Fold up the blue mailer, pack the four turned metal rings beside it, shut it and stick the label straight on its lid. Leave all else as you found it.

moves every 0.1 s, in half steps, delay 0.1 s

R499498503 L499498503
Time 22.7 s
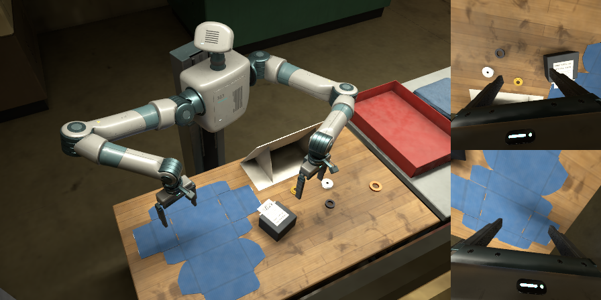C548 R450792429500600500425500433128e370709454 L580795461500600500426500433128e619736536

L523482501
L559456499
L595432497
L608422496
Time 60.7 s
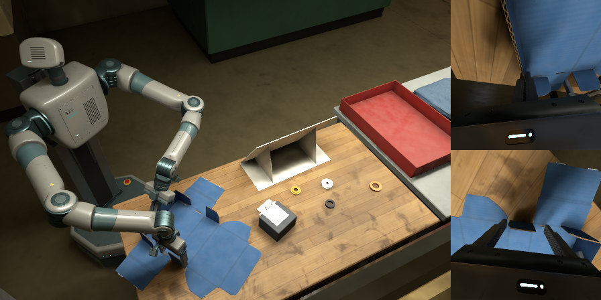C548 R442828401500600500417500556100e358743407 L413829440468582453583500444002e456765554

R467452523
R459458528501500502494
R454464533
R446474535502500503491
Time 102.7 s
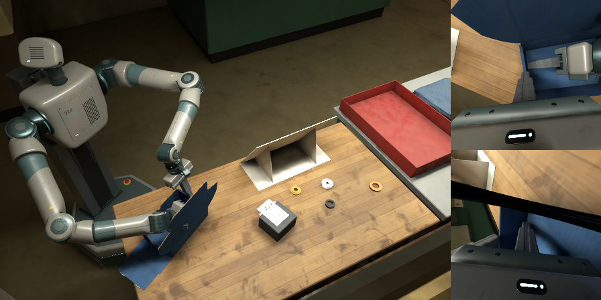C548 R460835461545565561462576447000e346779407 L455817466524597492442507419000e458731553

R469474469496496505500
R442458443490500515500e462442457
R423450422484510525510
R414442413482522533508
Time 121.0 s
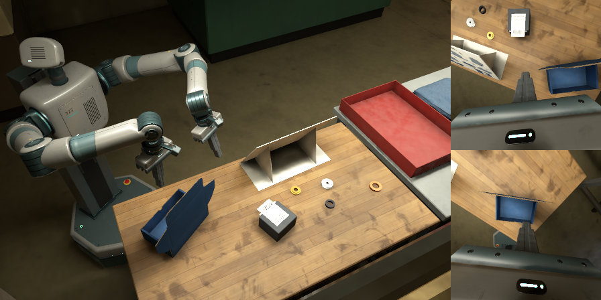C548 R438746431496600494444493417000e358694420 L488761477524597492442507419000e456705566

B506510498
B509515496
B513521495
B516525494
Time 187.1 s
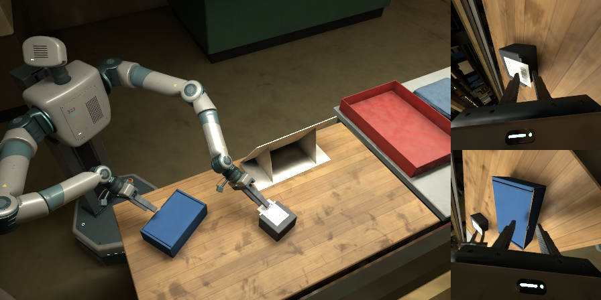C548 R416811447559580494430555546056e322728392 L536819455568565465455574549035e460740550

hold
hold
L497520506
L496506505
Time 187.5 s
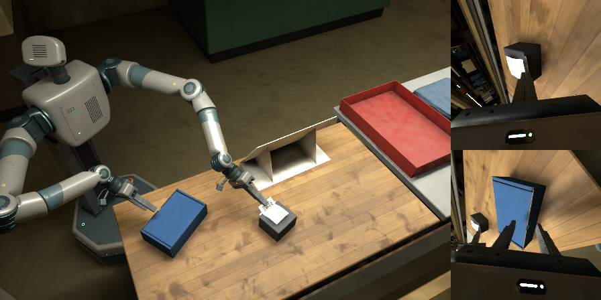C548 R415811447559580494430555546056e322728392 L537815454569563464456576547000e460739551

L499486503
L502462499
L505434497
L506408494
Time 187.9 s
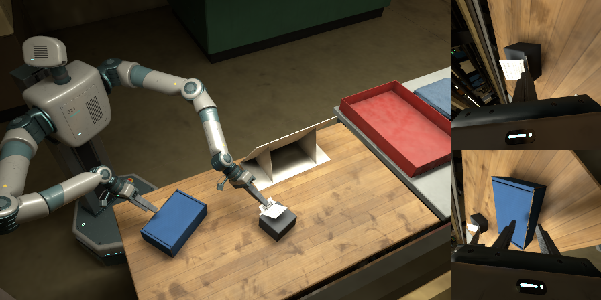C548 R416811447559581495430554546056e322728392 L537814454568564464455575549000e460737551

L504398495e493450495
L500392500e494442501
L499408503e494450506
L496442505
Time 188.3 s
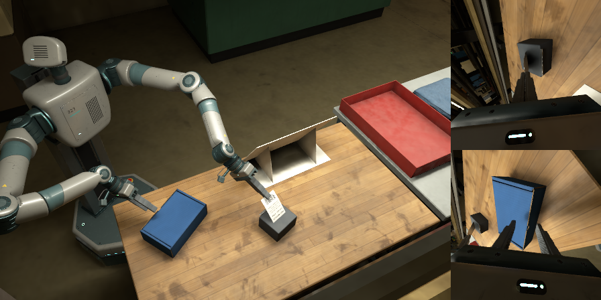C548 R416811447559580494430555546056e322728392 L538798453568565465455574549000e460728551

L498476504
hold
hold
hold
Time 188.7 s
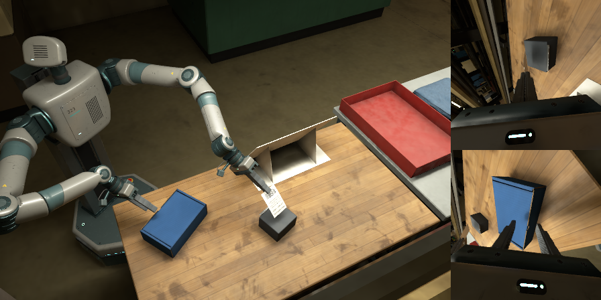C548 R416811447559580494430555546056e322728392 L538791453568565465454574549000e459724553

hold
hold
hold
L498498505
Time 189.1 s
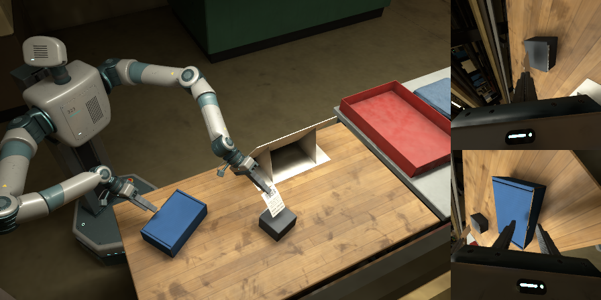C548 R416811447559580494430555546056e322728392 L538791453568565465454574549000e460724553

hold
hold
hold
R515494489516494507484 L461498497500498500500
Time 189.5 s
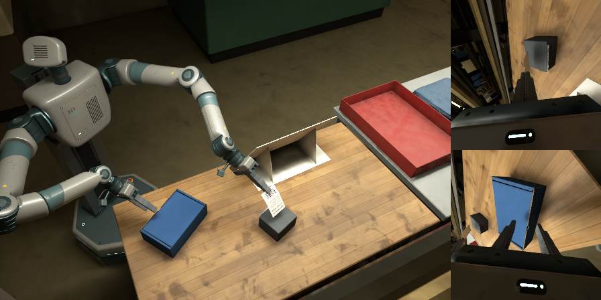C548 R416811447559580494430555546056e322728392 L538791453568565465454574549000e460724553

R533486477530488513469 L426498491500496500500
R546480464541486516500 L400498486500494500500
R544480459540488514500e485488497 L398496487500492500500e486474483
R542482456540490514485e490524494 L401498487500492500500e484478477
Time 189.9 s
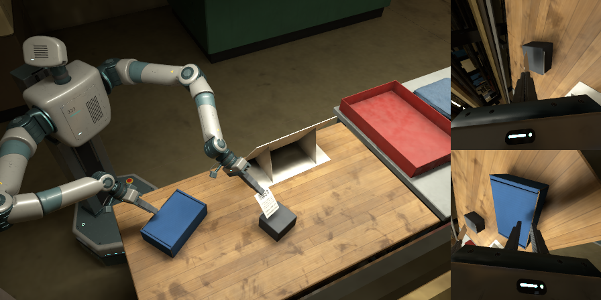C548 R420810444553584508424543549025e319723392 L529791452568565466454574548000e459721553

R540486452541488516500e500562491 L399500488500492500500e482478473
R542486449545486518500e518584495 L391500486500492500500e479480468
R542484449548482519497 L385500485501492502500
R537484447547482522500 L383498484501492502500
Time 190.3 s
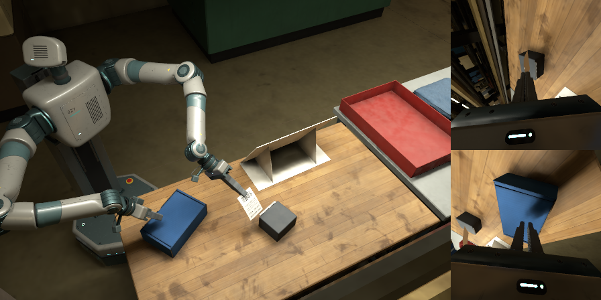C548 R427808434544584532418524552010e318730391 L512791449570564469452574546000e457716550

R535482448547482522495 L386498486501490502500
R530482451541484520500 L395500489500492500500
R527484455536486519500 L407500491500492500500
R523484459529488515500 L412500490500494500500e471492457
